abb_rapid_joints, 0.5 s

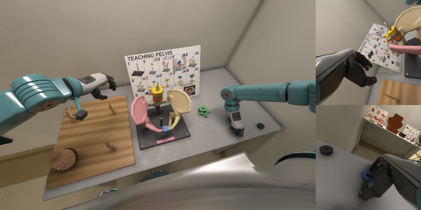R joints 73 65 -109 84 92 -87 -142, 281 -492 -15, -6 -27 -96, -98 22 0, 28, tips 16 17 107, 16 77 108, 6 44 75. L joints 67 49 -65 125 42 -56 29, 499 100 220, 31 -11 -95, -66 69 -29, 32, tips 15 -23 125, 23 -70 126, 7 -70 125. Torso joints 295. Base. Head -15 55. Camera 143 -19 577, 55 -15 -82, -26 -97 0
T_ROB_R: MoveAbsJ [72.6,65.4,-108.9,84.2,91.7,-86.5,-142.5], vmax, fine, tool0;
T_ROB_R: g_MoveTo 28.1;
T_ROB_R: Set_thumb [16.1,17.0,106.5];
T_ROB_R: Set_index [16.1,76.6,107.5];
T_ROB_R: Set_middle [6.2,43.6,74.5];
T_ROB_L: MoveAbsJ [66.5,49.2,-65.2,125.0,42.2,-55.7,28.9], vmax, fine, tool0;
T_ROB_L: g_MoveTo 31.8;
T_ROB_L: Set_thumb [14.8,-23.4,124.6];
T_ROB_L: Set_index [23.5,-70.4,125.8];
T_ROB_L: Set_middle [6.5,-70.0,125.2];
Set_torso [294.9];
Set_base [0.0,0.0,0.0];
Set_head [-14.9,55.1];

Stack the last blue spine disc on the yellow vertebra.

T_ROB_R: MoveAbsJ [72.4,65.3,-108.9,83.9,91.7,-86.2,-142.7], vmax, fine, tool0;
T_ROB_R: g_MoveTo 20.7;
T_ROB_R: Set_thumb [17.2,22.2,106.4];
T_ROB_R: Set_index [16.7,70.4,107.5];
T_ROB_R: Set_middle [6.2,43.6,75.3];
T_ROB_L: g_MoveTo 31.5;
T_ROB_L: Set_thumb [14.9,-23.2,124.6];
T_ROB_L: Set_middle [6.5,-70.7,125.5];
Set_base [-0.2,0.1,0.0];
